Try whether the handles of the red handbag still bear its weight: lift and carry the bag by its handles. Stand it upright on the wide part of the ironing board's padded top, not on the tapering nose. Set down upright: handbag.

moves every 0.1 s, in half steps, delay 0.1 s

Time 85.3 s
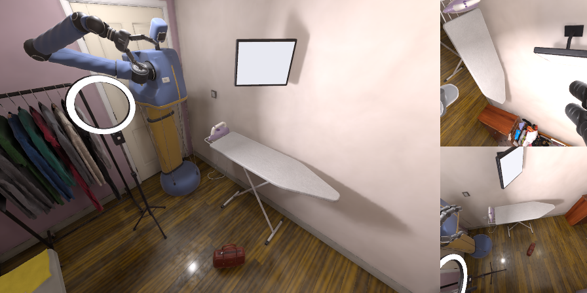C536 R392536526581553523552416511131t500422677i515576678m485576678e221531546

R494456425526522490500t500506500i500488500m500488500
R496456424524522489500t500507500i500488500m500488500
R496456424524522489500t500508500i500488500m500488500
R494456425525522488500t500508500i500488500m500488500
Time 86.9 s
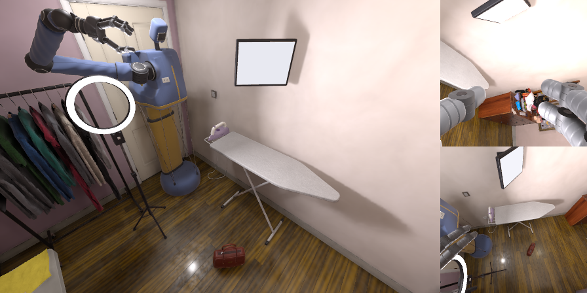C536 R389515486595529510530415458066t500455677i515543678m485543678e223546535

Re506534478
Re507538475
R502496503e509538474
R502496503500500500500e509532479
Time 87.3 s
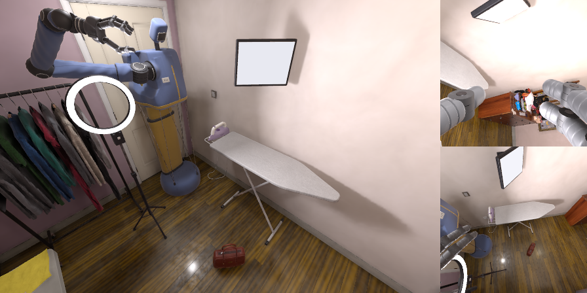C536 R389515486595528510530414458068t500454677i515544678m485544678e225552530

Re510532478
Re509534479
Re510530481
Re511526482
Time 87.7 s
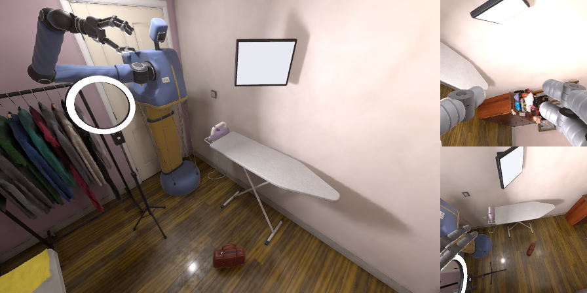C536 R389515486596528510529414457068t500454677i515544678m485544678e228559524

Re511526482
Re512524484
Re510524485
Re509520488
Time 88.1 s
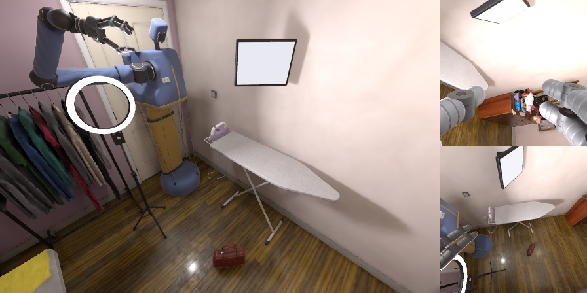C536 R389515486596528510529414457068t500454677i515544678m485544678e232565518

Re508516491
R499496507e507516492
Re505516493
Re505516493
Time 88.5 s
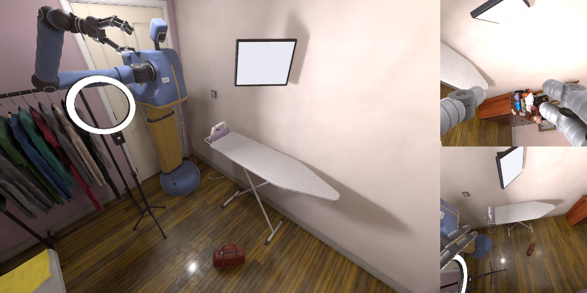C536 R389515486596528510529414457068t500454677i515544678m485544678e236569514

Re505516493
Re504512495
Re501510497
R501498506e502512496
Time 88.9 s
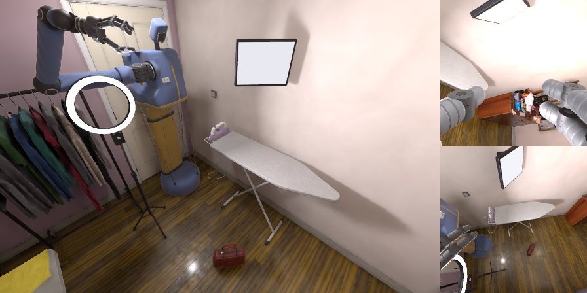C536 R389515486596528510529414457068t500454677i515544678m485544678e239572511

Re500514496
hold
Re501510497
hold
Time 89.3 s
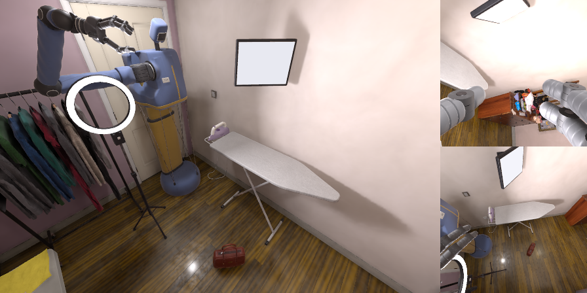C536 R389515486596528510529414457068t500454677i515544678m485544678e240574510

Re502512495
hold
Re503510498
hold
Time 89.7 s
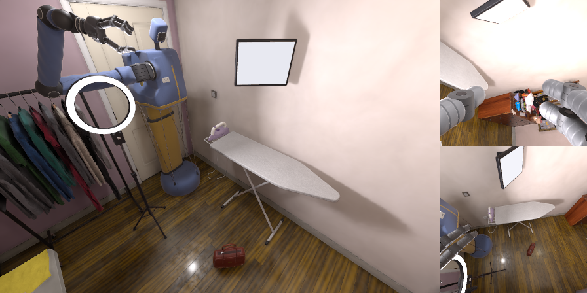C536 R389515486595528510529414457068t500454677i515544678m485544678e242576508

Re501510497
hold
hold
Re502508499
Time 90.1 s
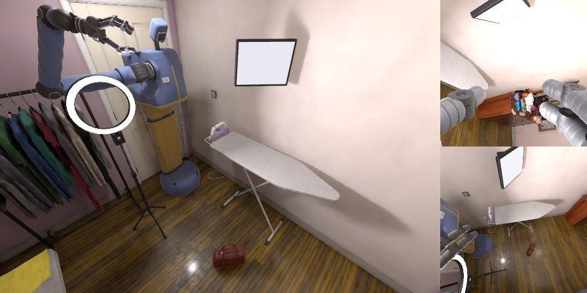C536 R389515486595528510529414457068t500454677i515544678m485544678e244577506

hold
Re501510497
hold
hold
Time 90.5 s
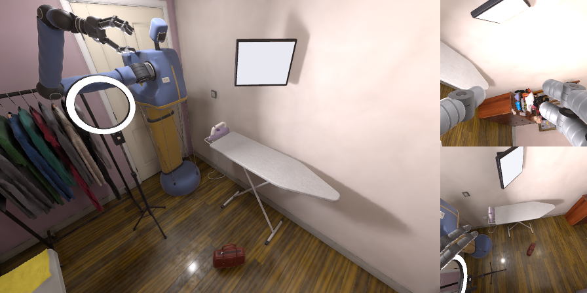C536 R389515486595528510530414457068t500454677i515544678m485544678e245578505

Re502510496
hold
hold
R500496504e501508497
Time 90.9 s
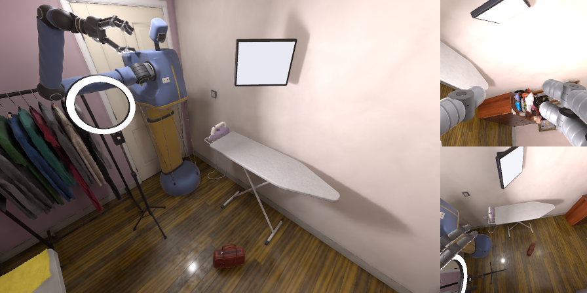C536 R389515486595528510530414457068t500454677i515544678m485544678e246579504

R498496505e502510496
Re500510500
hold
hold
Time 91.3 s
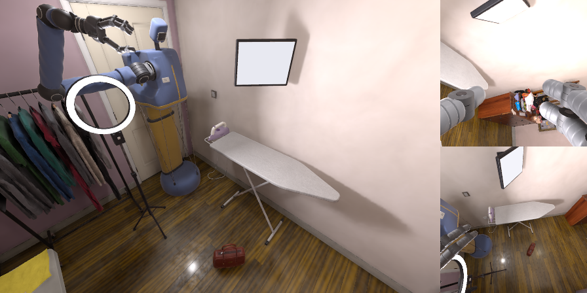C536 R389515486595528510529414457068t500454677i515544678m485544678e247579503

Re503510498
hold
hold
hold
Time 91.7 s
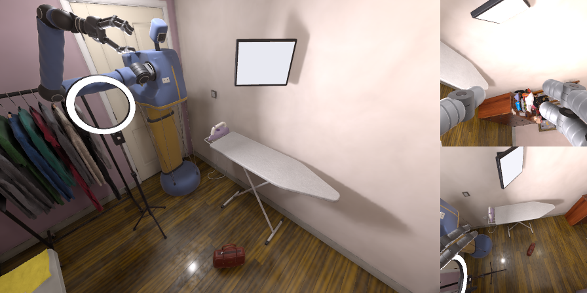C536 R389515486595528510530415457068t500454677i515544678m485544678e248580503

hold
R490482535498510504500
R485470566497518506500
R487462586494518506500
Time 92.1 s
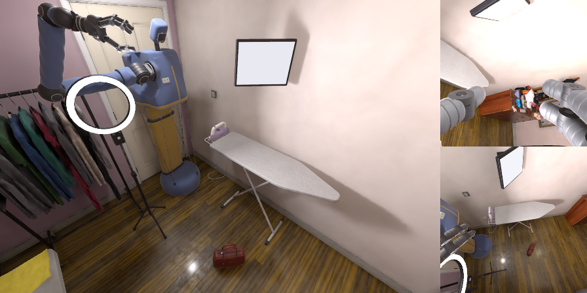C536 R388513490595530505529415457068t500454677i515544678m485544678e248580503

R490464588494514506500
R497466587496512505500
R503470583495510503500
R510472582495506503500
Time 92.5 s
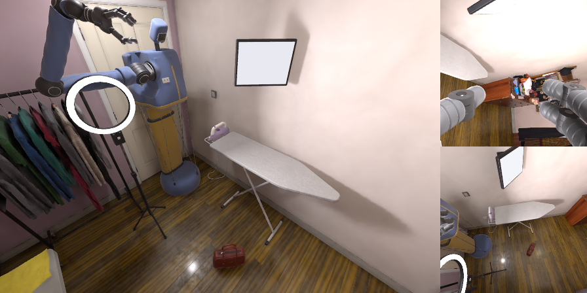C536 R386507508594532493526414456068t500454677i515544678m485544678e252572501

R514472582495504503500
R519474581495504503500e516450496
R525474580495504503500e514448497
R529478575495502503500
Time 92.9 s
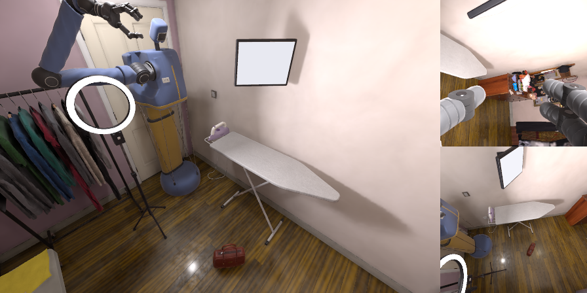C536 R390501523593534488526413459068t500454677i515544678m485544678e257560498

R537482569495502503500
R543484559498500504500
R547488554498500505500
R551492545498502505500e530448499
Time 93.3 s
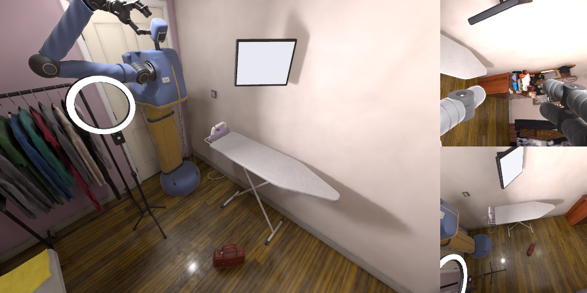C536 R398498537592536486528412461068t500454677i515544678m485544678e264545497

R555494540498502505500e531446503
R558496534499502507500
R563498526500502509500
R569504516501504511500
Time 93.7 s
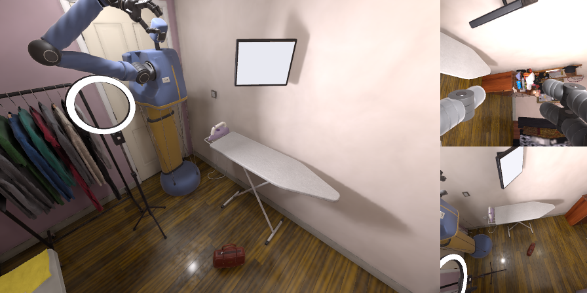C536 R411498543590541484532414461068t500454677i515544678m485544678e274529497

R573508507502504512500
R577510498503506514500e558452501
R578512492504508516500e545448511
R580514487504508516500e542444517
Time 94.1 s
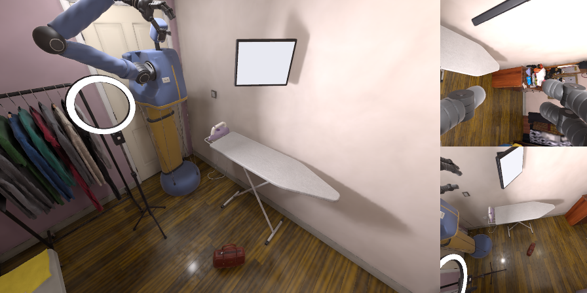C536 R427500543584551482539419457068t500454677i515544678m485544678e288516497

R581516481504510516500e543444519
R585520472505512518500e550442522
R589522466506514519500e554440527
R590524460506514519500e561438530
